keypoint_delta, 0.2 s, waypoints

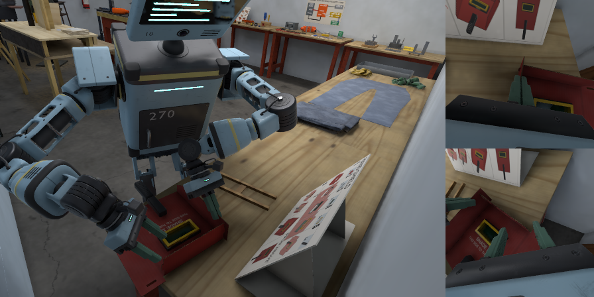R -118 549 427, 68 73 2, -3 6 -100, 54. L 22 583 573, 43 73 -53, -77 -1 -64, 1. Base. Camera 1468, 4 52 85, 100 -7 0

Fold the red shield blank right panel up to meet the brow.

R494501510508502480482505473 L500502500504499503497499497
